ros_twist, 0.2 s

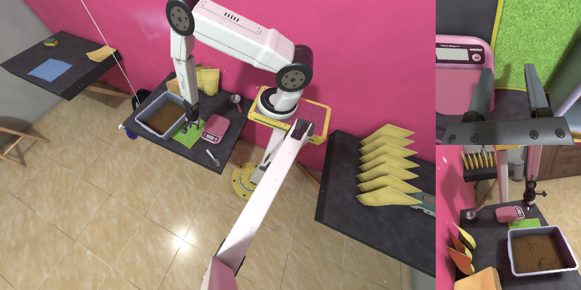R 469 62 721, 6 4 -100, 97 21 7, 34. Camera 138 424 1426, 20 -40 -89, -90 -44 0

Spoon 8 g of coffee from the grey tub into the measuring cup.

twist: {linear: {x: -0.099, y: 0.064, z: -0.026}, angular: {x: 0.25, y: 0.17, z: 0.64}}
gripper: {position: 0.034}
